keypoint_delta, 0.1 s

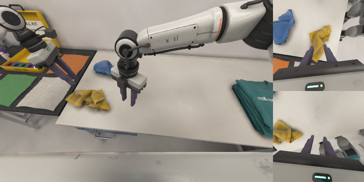R -37 402 233, -6 99 -9, 82 -1 -57, 40. L -321 366 335, 26 96 -6, 23 -12 -97, 43. Base. Head 0 54. Camera 1351, 0 81 58, 100 0 0

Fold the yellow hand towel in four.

R464520507493499497492501496 L517516524496498491514498494 B500500500 E501500
